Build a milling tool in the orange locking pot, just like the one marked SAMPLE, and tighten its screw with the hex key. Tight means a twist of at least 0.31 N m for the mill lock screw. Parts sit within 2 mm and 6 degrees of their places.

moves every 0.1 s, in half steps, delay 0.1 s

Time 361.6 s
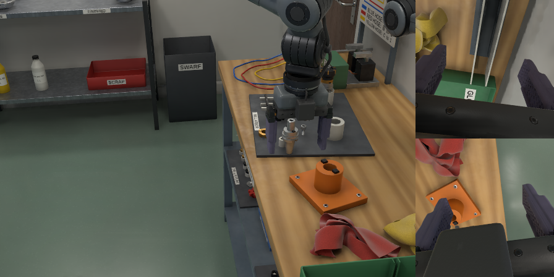C532 R540634453500600500400500490094e481541488 L659641469500600500600500510094e624598550

hold
B499498500
B497492500
B495484500
B492476500
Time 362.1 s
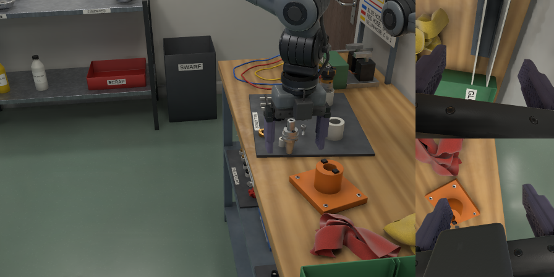C532 R538634453500600500400500490094e480541488 L657641470500600500600500510094e623598551

B490468500
B487461500
B485455500
B484450500
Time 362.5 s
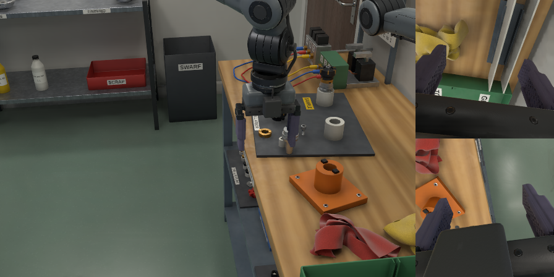C532 R523634456500600500400500490094e466541491 L642641473500600500600500510094e609598554

B482445500
B481441501
B480437501
B479435500
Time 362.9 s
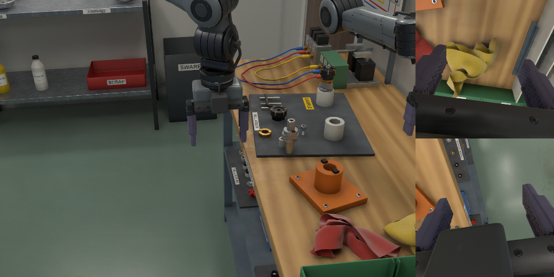C532 R497634462500600500400500490094e442541496 L616641479500600500600500510094e585598559

B478435500
B478435500
B479435500
B480437500
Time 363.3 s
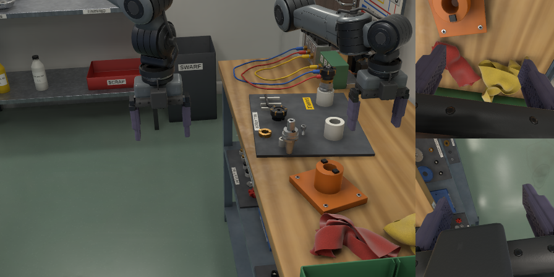C532 R467634469500600500400500490094e412541503 L586641486500600500600500510094e555598566

B481440500
B482444500
B483449500
B485454501
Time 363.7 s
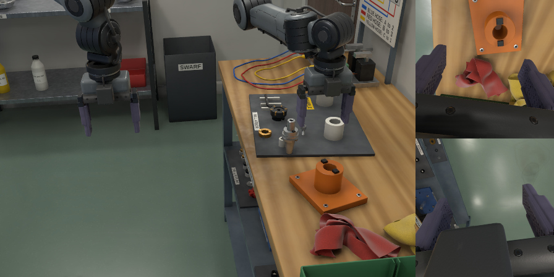C532 R440634475500600500400500490094e384541509 L559642492500600500600500510094e527598572

B487460501
B489466500
B491474500
B494482500
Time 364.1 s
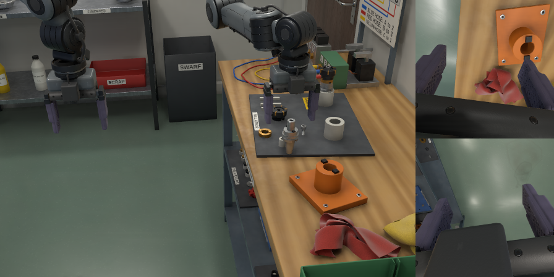C532 R423634478500600500401500490094e366541513 L542642496500600500600500510094e509598576

B497490500
hold
hold
hold
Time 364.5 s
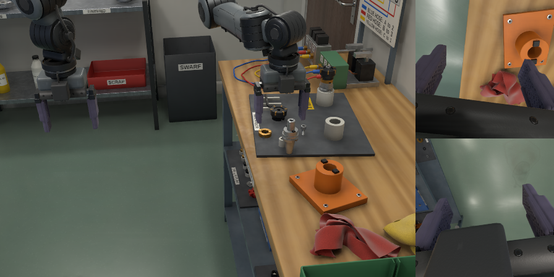C532 R419634479500600500401500490094e360541514 L538641496500600500600500510094e503598577

hold
hold
hold
L508506519500508500500
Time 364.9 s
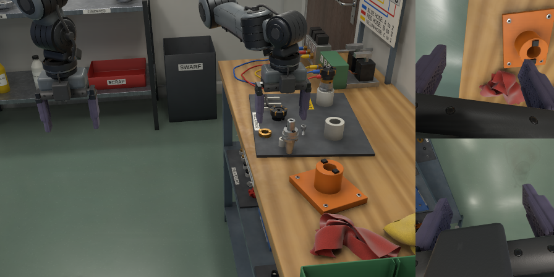C532 R420634479500600500401500490094e361541514 L538641496500600500600500510094e503598577

L516514539500518500460
L521522558500528500460
L527526569500534500460
L531532583500540500500
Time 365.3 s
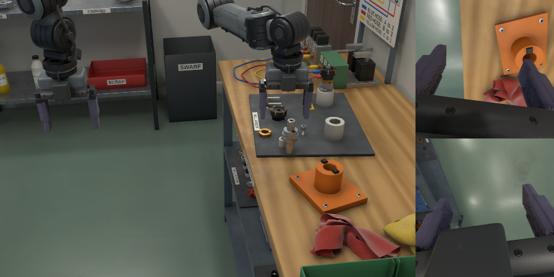C532 R420634479500600500401500490094e360541514 L542645506500600500600500494088e502600583

L535534592500544500460
L537534596500546500472
L538534593500546500500
L533532582502540499500
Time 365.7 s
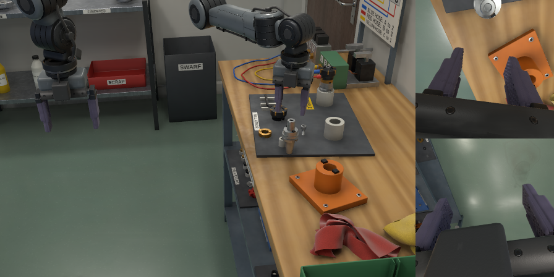C532 R419634479500600500401500490094e360541514 L550652526500600499592500461054e496604596

L527526571501534498500
L521520556499528498500
L514516542500520500500
L508508521500510500500
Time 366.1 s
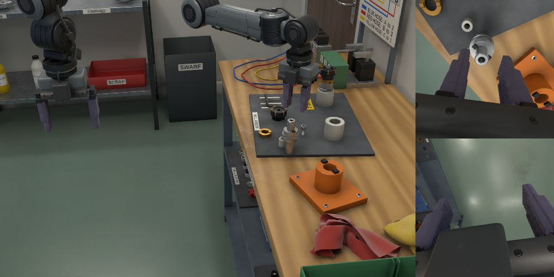C532 R419634479500600500401500490094e360541514 L555658541500600500580500439039e491606603

L504502505
hold
L500500500
L498502499
L490512486
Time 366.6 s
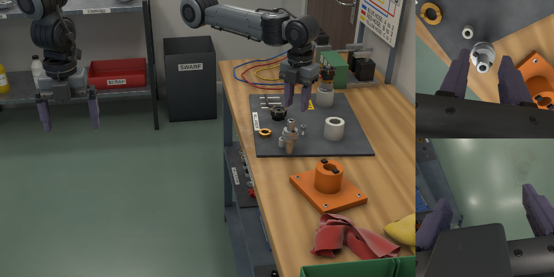C532 R419634479500600500401500490094e360541514 L556658542500600500578500437039e490606604

L482524474
L483532472
L487538479
L493540490
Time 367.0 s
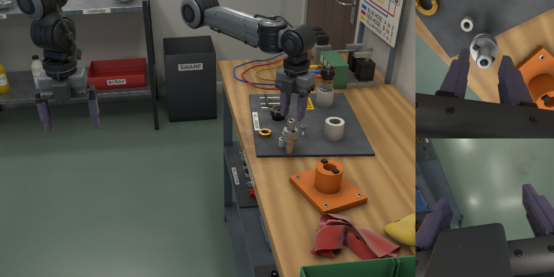C532 R419634479500600500401500490094e360541514 L553664537500600500578500437039e490606603

L498536499500500500500
L501520502
hold
L500500500
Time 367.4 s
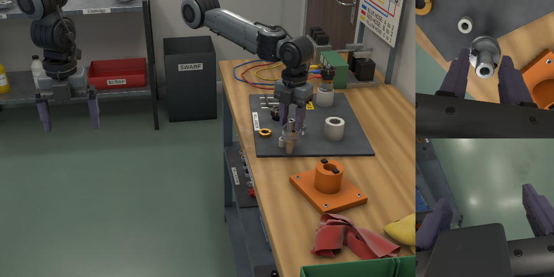C532 R419634479500600500401500490094e360541514 L553670537500600500578500437039e491605602

L498500501500500500474
hold
L500502500
hold
hold
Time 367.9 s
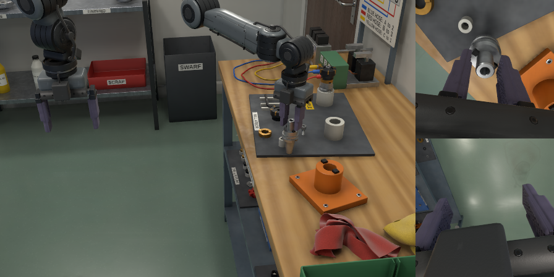C532 R419634479500600500401500490094e360541514 L552670537500600500578500437027e490605602

hold
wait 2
L500480500
L501458496
L509434481
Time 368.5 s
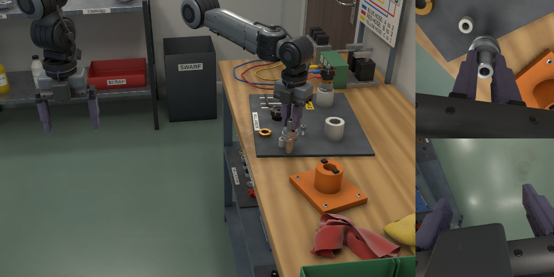C532 R419634479500600500401500490094e360541514 L552669537500600500578500437022e490606602

L515416466
L522402454
L526402440
L535422421
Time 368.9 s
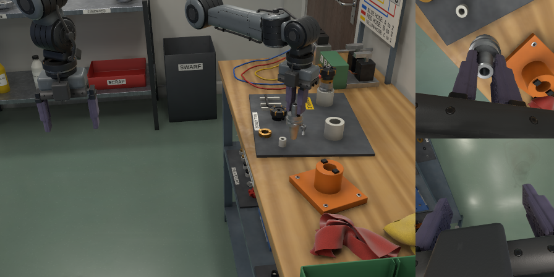C532 R419634479500600500401500490094e360541514 L554653531500600500578500437022e495605598

L540448403
L542476396
L543500398
L537516412
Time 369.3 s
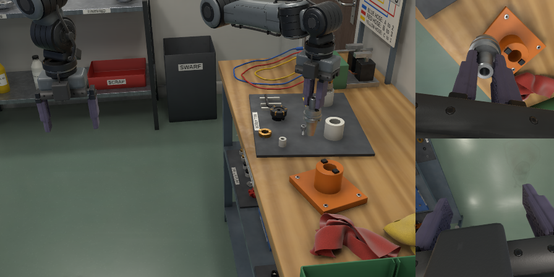C532 R419634479500600500401500490094e360541514 L563642511500600500578500437022e507598581

L530522426
L522522446
L516516462
L509508481
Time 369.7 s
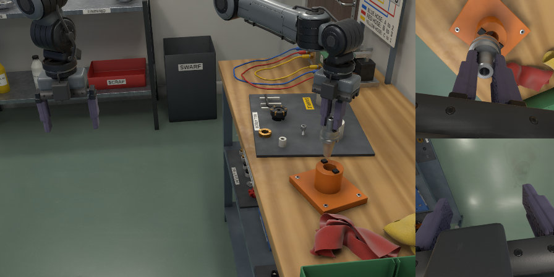C532 R419634479500600500401500490094e360541514 L569647495500600500578500437022e515588567

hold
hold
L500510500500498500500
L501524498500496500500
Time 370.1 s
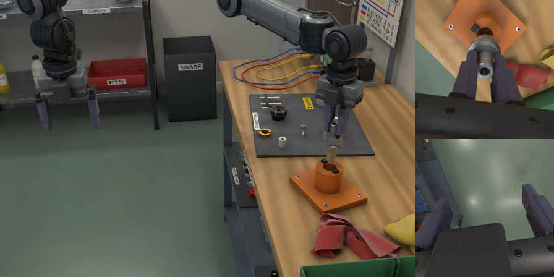C532 R419634479500600500401500490094e360541514 L570649493500600500578500437022e517586565

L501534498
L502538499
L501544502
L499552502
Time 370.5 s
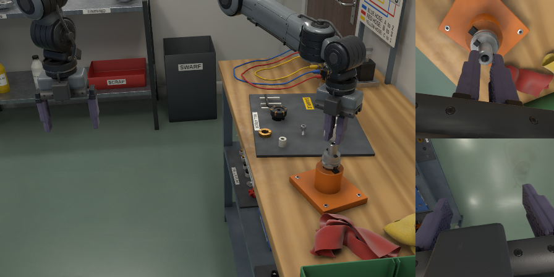C532 R420634479500600500401500490094e360541514 L571656492500600500579500439013e517585564

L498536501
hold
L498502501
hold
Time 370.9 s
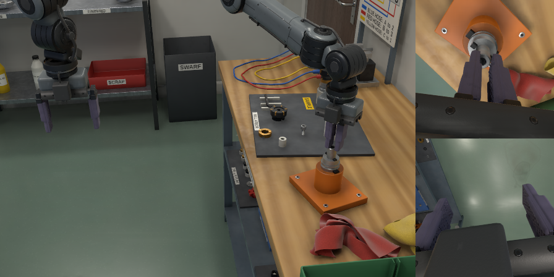C532 R420634479500600500401500490094e361541514 L571660492499600500579501439014e518583562

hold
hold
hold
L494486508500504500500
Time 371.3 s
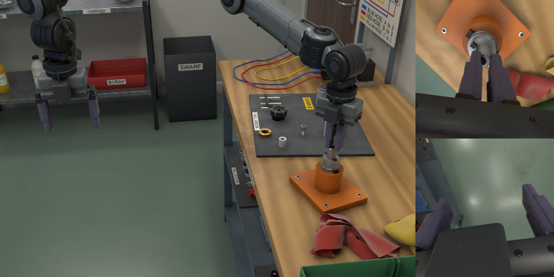C532 R420634479500600500401500490094e360541514 L571660492500600500579500439013e518584563

L490472522500510500540
L479480550500524500540
L467494579500538500540
L455502601501548502539
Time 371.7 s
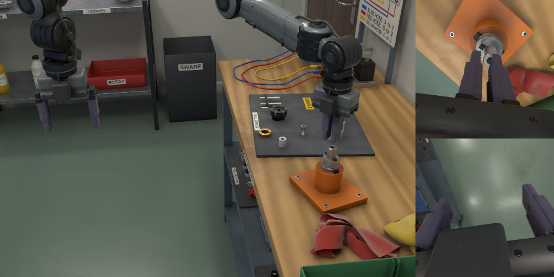C532 R420634479500600500401500490094e360541514 L569655497500600500573500431018e515590569

L452502612501552502500
L452502614500554500500
L453506616500556500500
L452518614502560499500
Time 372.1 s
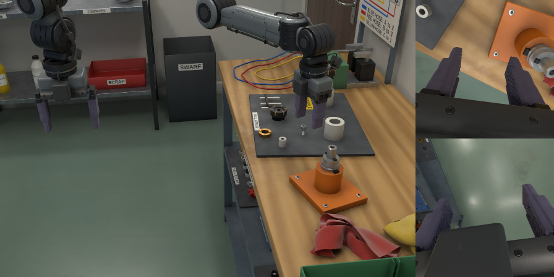C532 R420634479500600500401500490094e361541514 L558656520500600499542499409057e500602589

L454534612502560499500
L458552604501558502500
L461566593501558502500
L466570577500552500500
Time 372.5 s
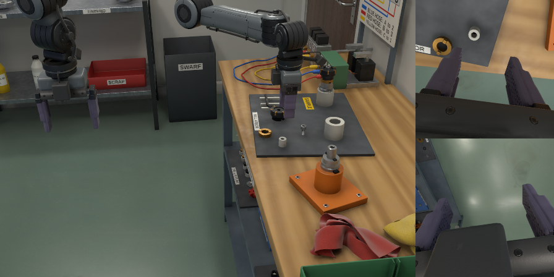C532 R419634479500600500401500490094e361541514 L549663544500600500498500400057e484606605

L473566564500542500500
L481552547500532500500
L487536533500522500500
L492518517500512500500
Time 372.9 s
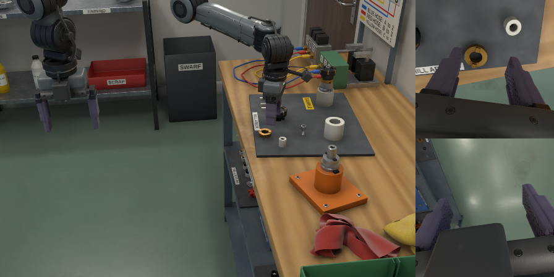C532 R419634479500600500401500490094e360541514 L542677559500600500465500406057e482605619

hold
hold
L500500500
L498504501
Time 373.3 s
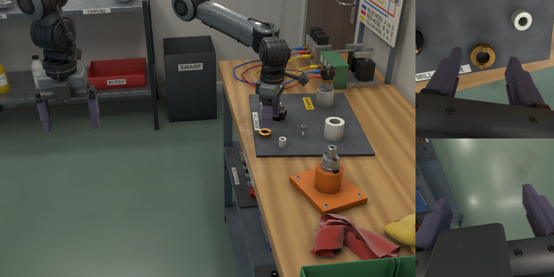C532 R419634479500600500401500490094e360541514 L541679561500600500460500408057e482605622

L493516504e498496509
L485528506
L481538508
L488540508
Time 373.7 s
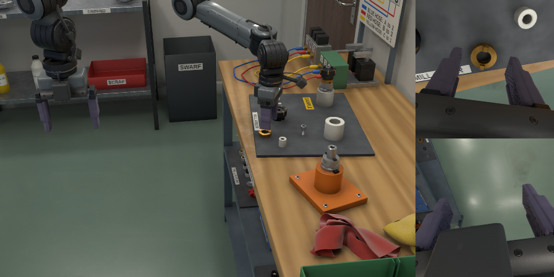C532 R419634479500600500401500490094e361541514 L540682561500600500460500408057e483604624

L493536504
L498530501
L500518500
hold
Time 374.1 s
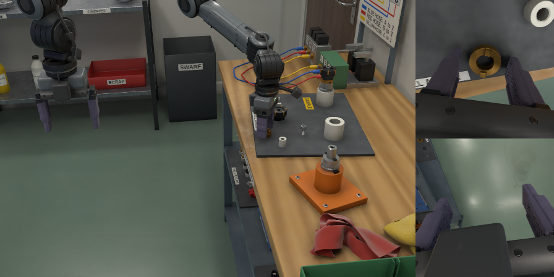C532 R419634479500600500401500490094e361541514 L538691562500600500460500408057e487604627

hold
L500500500500500500473
hold
L500502500
hold
